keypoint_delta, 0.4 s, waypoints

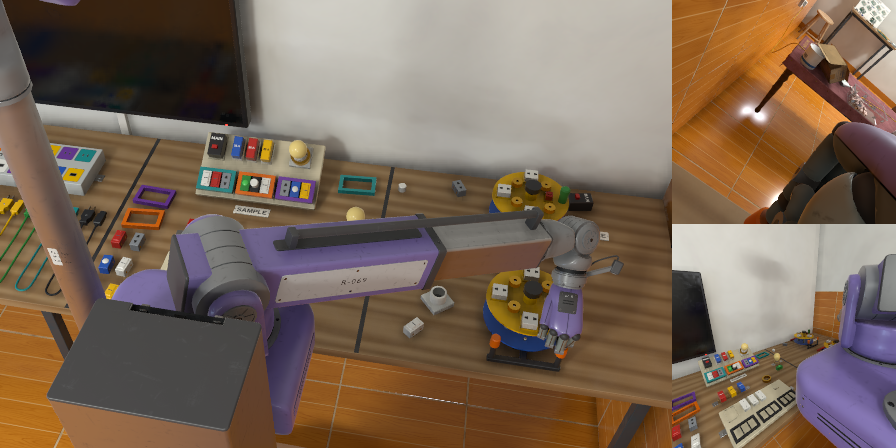R 446 1225 842, 1 100 -1, -22 0 -97, 0, tips 21 45 80, 18 46 118, 6 37 87, -9 31 78, -20 32 71. Base. Camera 1312, 0 72 69, 100 0 0

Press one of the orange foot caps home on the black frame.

R488472514495499502495499502t501500501i499507502m500500500r500500500l500500501 B500500500
